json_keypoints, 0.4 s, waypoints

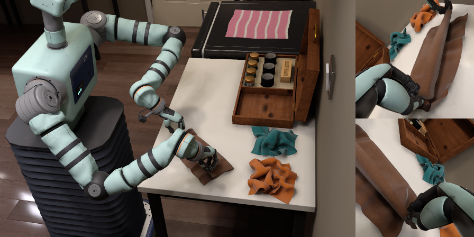R 550 -163 52, 1 0 -100, 66 75 0, 0, tips 11 41 102, 18 43 104, 3 44 104. L 407 0 49, 0 1 -100, -99 -14 0, 0, tips 12 -35 103, 18 -45 105, 4 -45 104. Base. Camera 770 -1158 1087, -22 75 -62, 97 21 -10
{"right": {"points": [549.9, -162.3, 172.4, 543.9, -170.0, 52.3, 557.1, -155.1, 52.4], "thumb": [11.3, 40.9, 101.7], "index": [18.2, 42.9, 104.1], "middle": [3.5, 44.4, 104.0]}, "left": {"points": [407.0, -0.7, 169.3, 396.6, -1.3, 49.4, 416.4, 1.4, 49.3], "thumb": [11.7, -35.1, 102.8], "index": [17.8, -44.8, 104.9], "middle": [4.3, -44.5, 103.8]}, "base": [0.0, 0.0, 0.000]}

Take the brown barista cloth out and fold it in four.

{"right": {"points": [539.1, -176.6, 153.1, 531.9, -183.8, 33.1, 545.3, -169.0, 33.1], "thumb": [16.0, 62.3, 88.8], "index": [16.2, 27.7, 96.0], "middle": [3.5, 37.1, 100.1]}, "left": {"points": [398.5, -10.1, 151.0, 387.6, -10.6, 31.1, 407.5, -9.2, 30.9], "thumb": [16.5, -59.6, 89.7], "index": [16.1, -25.7, 95.0], "middle": [4.3, -36.8, 99.8]}, "base": [0.0, -0.2, 0.000]}
